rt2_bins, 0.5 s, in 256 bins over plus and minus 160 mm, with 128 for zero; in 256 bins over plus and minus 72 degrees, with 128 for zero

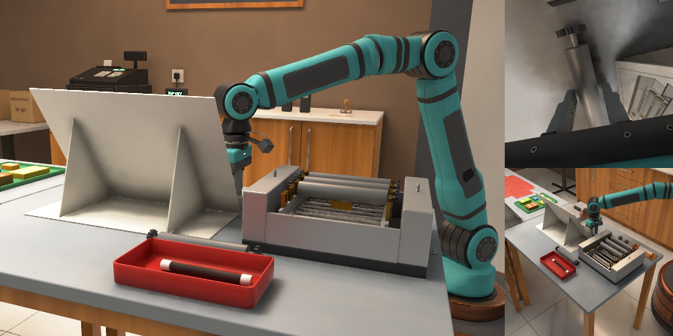R 790 -249 3, 0 0 -100, 87 49 0, 37. Camera 1440 533 296, -65 -73 -21, -75 67 3

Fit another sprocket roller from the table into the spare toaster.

0 128 127 127 128 128 128 255
